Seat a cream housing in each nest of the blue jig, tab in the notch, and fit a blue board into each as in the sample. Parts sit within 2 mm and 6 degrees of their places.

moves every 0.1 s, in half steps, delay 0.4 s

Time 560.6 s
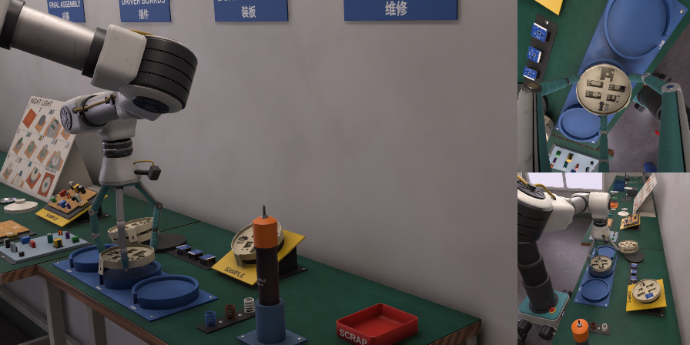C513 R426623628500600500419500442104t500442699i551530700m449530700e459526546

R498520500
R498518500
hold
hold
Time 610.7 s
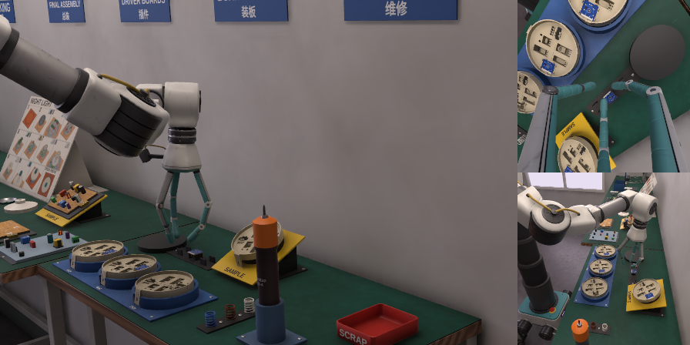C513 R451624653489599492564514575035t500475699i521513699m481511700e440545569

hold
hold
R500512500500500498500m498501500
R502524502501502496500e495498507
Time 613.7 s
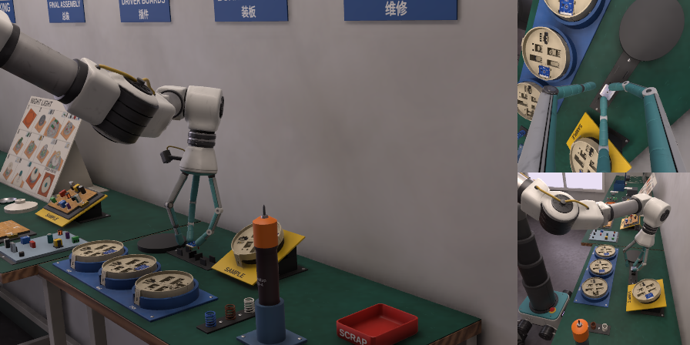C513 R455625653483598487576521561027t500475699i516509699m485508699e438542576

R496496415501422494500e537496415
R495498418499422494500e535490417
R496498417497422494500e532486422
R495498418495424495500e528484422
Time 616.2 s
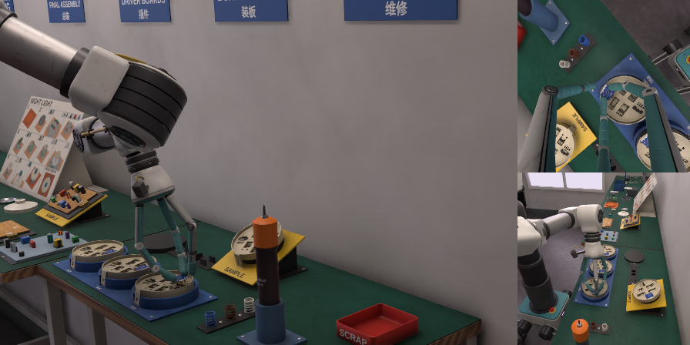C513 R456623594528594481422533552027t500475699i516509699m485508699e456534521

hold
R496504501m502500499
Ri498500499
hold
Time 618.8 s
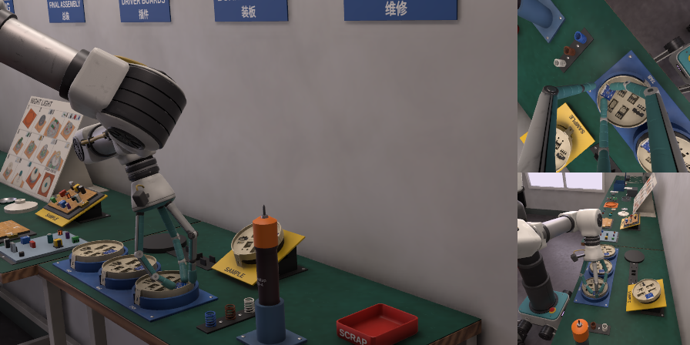C513 R456627594528594483422533553030t500475699i518510699m482510699e456535521

R489424492505500507500t500484500i515509500m485508500
R484424487510500513500t500484500i515508500m485509500
R476428478513500520500t500484500i515508500m485509500
R471430472518500523500t500484500i515508500m485509500
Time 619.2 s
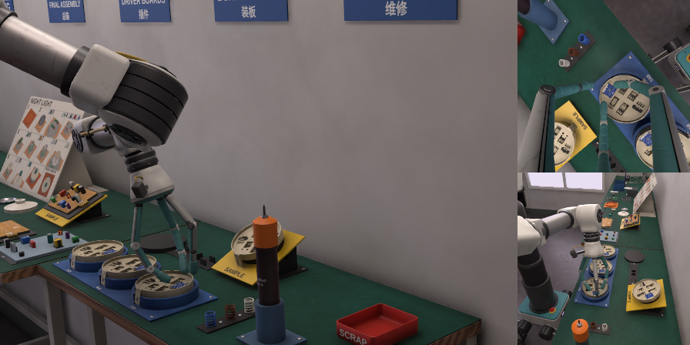C513 R456621594528594483422533553050t500468700i527516699m473516699e457533521

R468432469519500527500t500488500i511507500m489506500
R468436469518500525500i506504500
R472446476516500522500
R477458482513500518500
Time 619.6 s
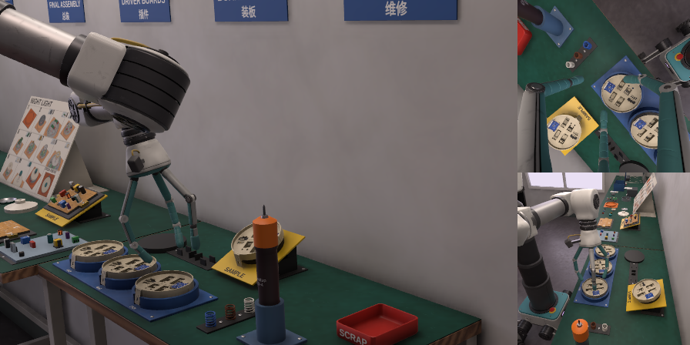C513 R454609593522597488420525554095t500446700i547527699m454527699e459527514

R486474490
hold
hold
hold
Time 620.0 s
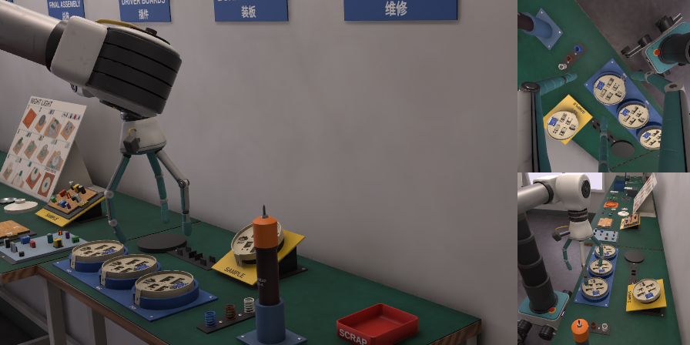C513 R448599588508600499417507556119t500434700i557533699m443533699e458519500

hold
R496498501
hold
hold
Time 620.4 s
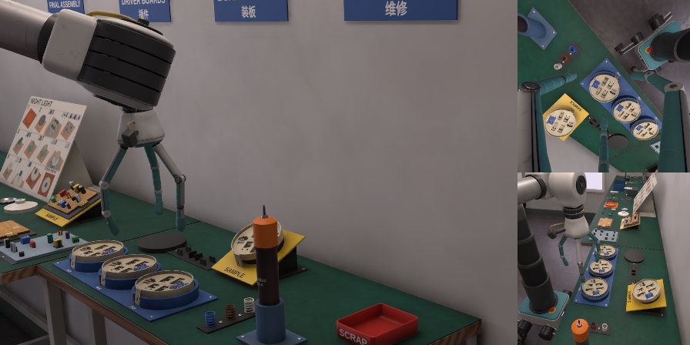C513 R446596587503600502417501556119t500434700i557533699m443533699e457517496

hold
hold
hold
hold
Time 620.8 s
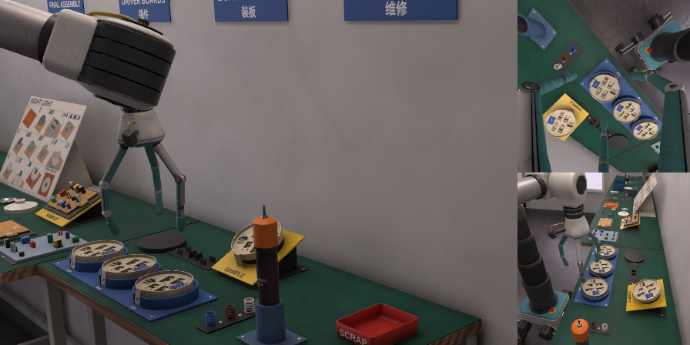C513 R446596587503600502417501556119t500434700i557533699m443533699e457517496

hold
hold
hold
hold
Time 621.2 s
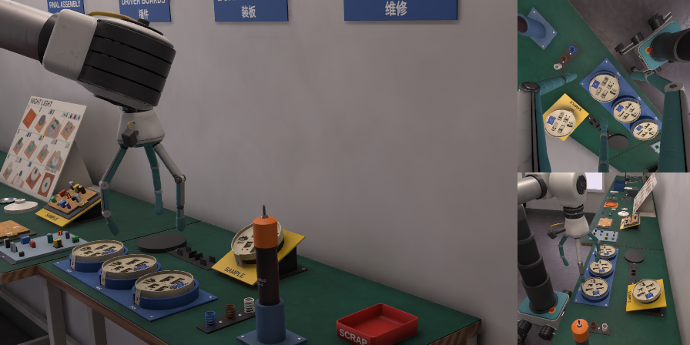C513 R446596587503600502417501556119t500434700i557533699m443533699e457517496

done
